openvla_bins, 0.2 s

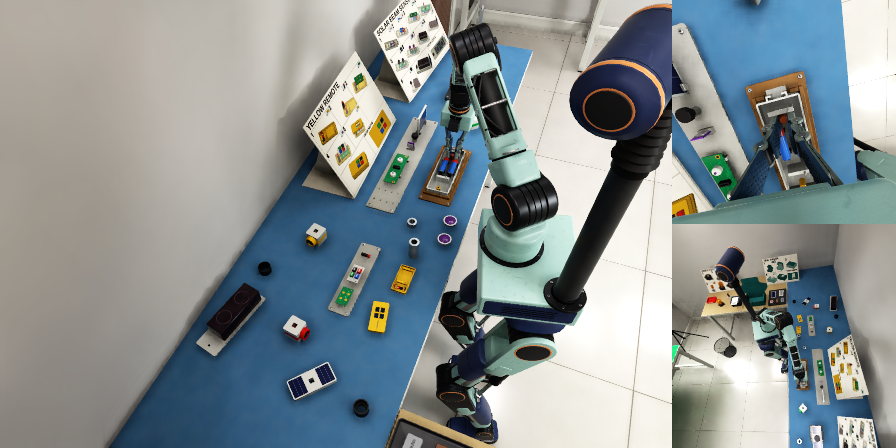R 392 -241 1701, 8 63 77, 91 28 -32, 13. Base. Camera 2036, -8 -63 -77

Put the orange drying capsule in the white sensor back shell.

128 128 128 128 128 128 52 128 128 128
